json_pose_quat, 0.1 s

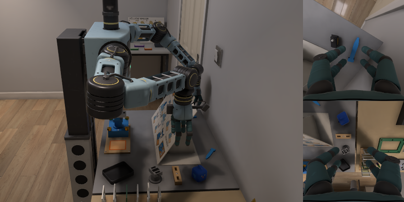R 303 -319 1041, 0 0 -100, 1 -100 0, 63, tips 19 -40 130, 19 39 131, -19 39 130, -19 -40 131. L 483 287 851, -3 -2 -100, 88 47 -3, 35, tips 18 26 131, 19 -25 131, -19 -25 131, -19 25 131. Base. Camera 133 -1142 1572, 7 90 -43, 100 -7 2
{"right": {"position": [0.303, -0.319, 1.041], "rotation": [0.001, 1.000, 0.007, 0.001], "gripper": 0.063, "thumb": [0.019, -0.040, 0.130], "index": [0.019, 0.039, 0.131], "middle": [-0.019, 0.039, 0.130], "ring": [-0.019, -0.040, 0.131]}, "left": {"position": [0.483, 0.287, 0.851], "rotation": [0.007, -0.516, -0.856, 0.015], "gripper": 0.035, "thumb": [0.018, 0.026, 0.131], "index": [0.019, -0.025, 0.131], "middle": [-0.019, -0.025, 0.131], "ring": [-0.019, 0.025, 0.131]}, "base": [0.000, 0.000, 0.000]}

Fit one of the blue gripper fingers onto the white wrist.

{"right": {"gripper": 0.064, "thumb": [0.019, -0.041, 0.130], "middle": [-0.019, 0.040, 0.130], "ring": [-0.019, -0.041, 0.131]}, "left": {"position": [0.485, 0.281, 0.843], "rotation": [0.000, -0.626, -0.779, 0.001], "index": [0.019, -0.026, 0.131]}}
